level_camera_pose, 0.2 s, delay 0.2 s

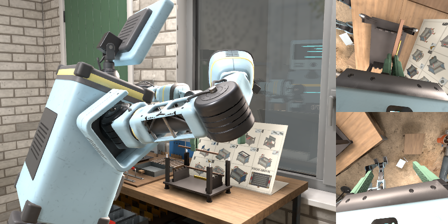R 171 177 956, 1 100 0, 46 0 -89, 110. L 111 310 1402, 0 100 1, 68 -1 74, 6. Base. Camera 482, 0 11 99, 100 0 0
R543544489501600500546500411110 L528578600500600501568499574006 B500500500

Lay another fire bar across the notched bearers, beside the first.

L531592598500600501568499573000
